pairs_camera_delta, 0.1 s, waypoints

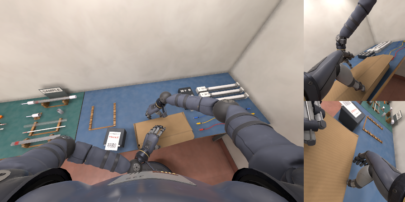R 24 118 823, 23 57 79, -97 14 17, 61, tips 14 8 124, 21 84 125, 4 84 125, -13 85 122, -27 87 109. L 55 217 664, 51 4 86, -21 97 8, 96, tips 16 11 123, 21 -104 125, 4 -104 125, -12 -105 121, -28 -102 103. Base. Head 0 56. Camera 1593, 0 -57 -82

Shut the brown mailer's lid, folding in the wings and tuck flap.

R: position x=+2 y=+3 z=+4 rotation rx=-0.2 ry=-0.4 rz=+0.2 grip=-1 thumb thumb_x=+0 thumb_y=+1 thumb_z=+0 index index_x=+0 index_y=+0 index_z=+0 middle middle_x=+0 middle_y=+0 middle_z=+0 ring ring_x=+0 ring_y=+0 ring_z=+0 little little_x=+0 little_y=-1 little_z=+0 | L: position x=+1 y=+25 z=+28 rotation rx=-0.7 ry=-0.7 rz=-0.5 thumb thumb_x=-2 thumb_y=+1 thumb_z=-1 index index_x=+0 index_y=+0 index_z=+0 middle middle_x=+0 middle_y=+0 middle_z=+0 ring ring_x=+0 ring_y=+0 ring_z=+0 little little_x=+0 little_y=+0 little_z=+0 | base forward=+0 left=+0 turn_left=+0.0 | head pan=+0.0 tilt=-0.1
